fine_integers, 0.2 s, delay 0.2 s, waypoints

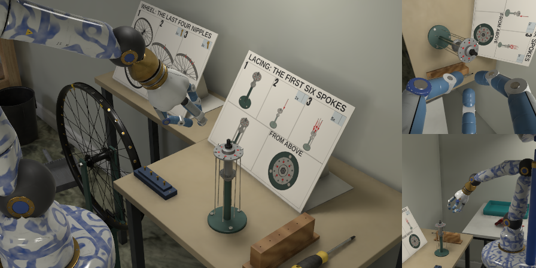R 438 -38 1155, 60 -6 -80, 67 -50 54, 19, tips 0 -17 147, 15 9 147, -15 8 147. Base. Camera -248 -855 1778, 55 64 -53, 75 -66 -1
43794,-3813,115535,23357,13105,7303,1883,0,-1734,14671,1535,865,14701,-1511,839,14704,0,0,0

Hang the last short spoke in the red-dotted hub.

43520,-3684,115736,23296,13080,7386,1921,0,-1641,14670,1560,838,14716,-1588,860,14712,-7,-1,0
